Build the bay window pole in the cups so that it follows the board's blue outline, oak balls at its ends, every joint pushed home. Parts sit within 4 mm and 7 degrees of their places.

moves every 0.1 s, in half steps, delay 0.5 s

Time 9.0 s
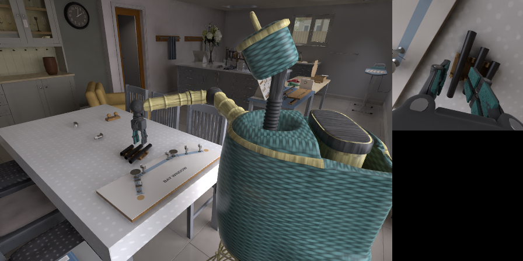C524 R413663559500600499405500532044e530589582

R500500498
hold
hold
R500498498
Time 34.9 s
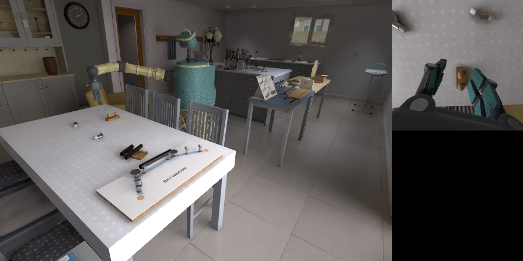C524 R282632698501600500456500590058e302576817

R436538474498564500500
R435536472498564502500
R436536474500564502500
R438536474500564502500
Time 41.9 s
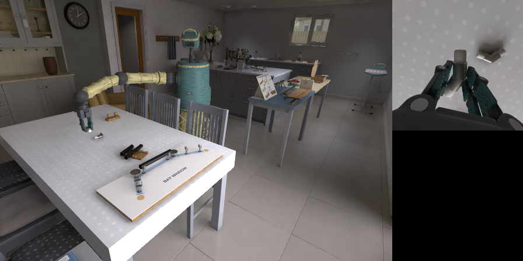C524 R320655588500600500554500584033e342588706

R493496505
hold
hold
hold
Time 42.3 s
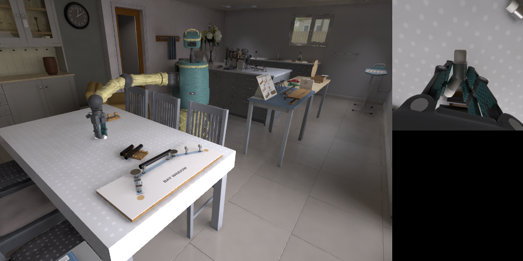C524 R348655570500600500544500590033e356588690

hold
hold
hold
hold
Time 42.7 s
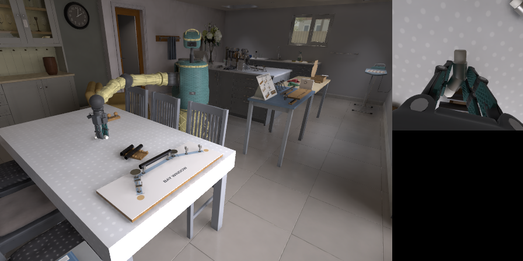C524 R347655570500600500543500590033e355588690

R528496498500494500500
R558496496500486500500
R589496495500478500500
R605496493500474498500
R613498492499472496500
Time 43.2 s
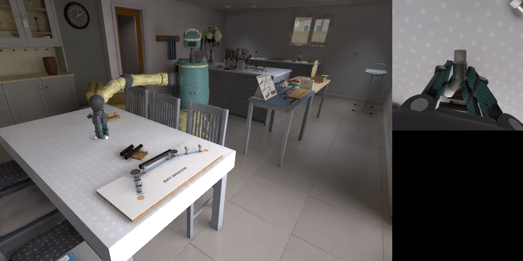C524 R347655570500600500544500590033e355588690

R615498491499472496500
R613498494499472496500
R615496493499472496500
R613498494500472498500
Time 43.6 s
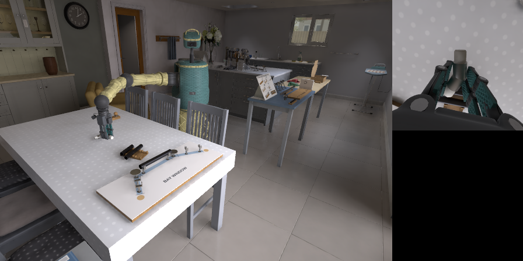C524 R361655569501600500532500595033e358586689

R613498492500472498500
R613498492502472498500
R613498494502472498500
R613498494500472498500
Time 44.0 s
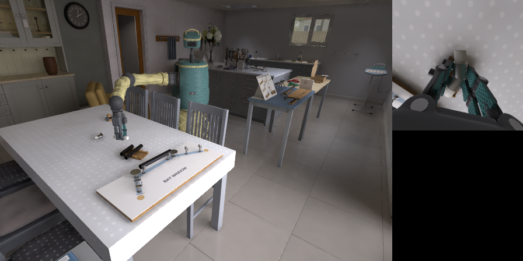C524 R389655567503600500509500600033e364585685

R613496492500472498500
R613496492502472498500
R613498492502472498500
R613500494502472498500e578516470
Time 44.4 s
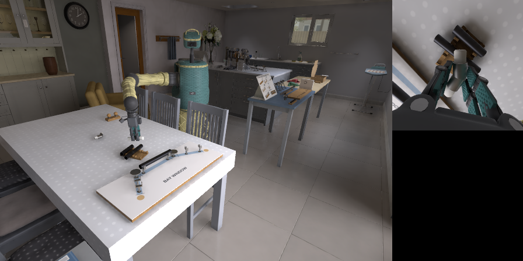C524 R410655565505600501489499599033e376584678

R613498494502472498500
R613500492502472498500
R609502493502474498500
R593518496500478500500
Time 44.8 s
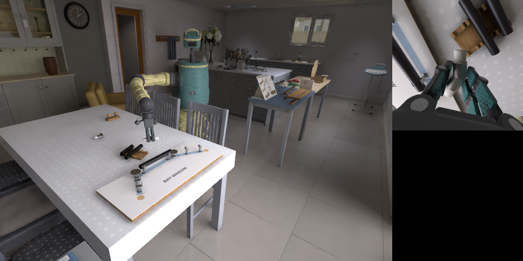C524 R435655562506600503468499595033e391585672

R571534498500482500500
R540540498
R514534499
R502516502
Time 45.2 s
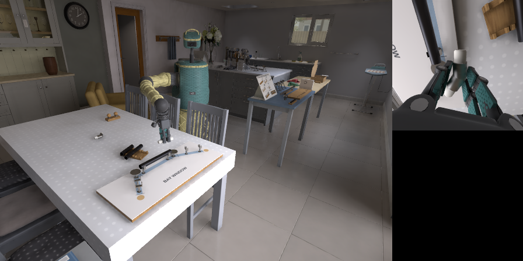C524 R460655560507600506449498586033e410589666

hold
R500498500500498500500
hold
hold
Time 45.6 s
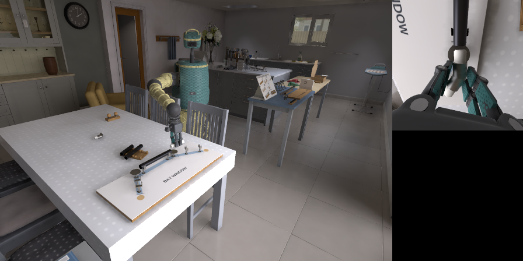C524 R473662559506600508440497580033e420594665

hold
R500498502
hold
R500506500500502500500
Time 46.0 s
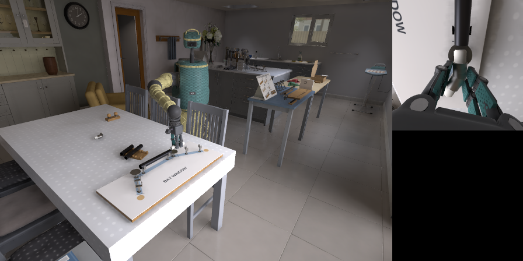C524 R473663559506600507439498580033e420594665

R498518500500504500500
R498524500
R496518499
R495508497
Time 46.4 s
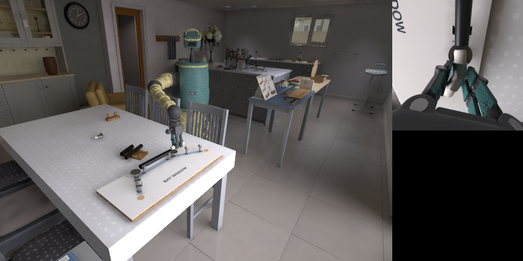C524 R473663560506600507439498580033e420594665

R495500493
R496496493498500502500
R497494495
R497496496496500503500
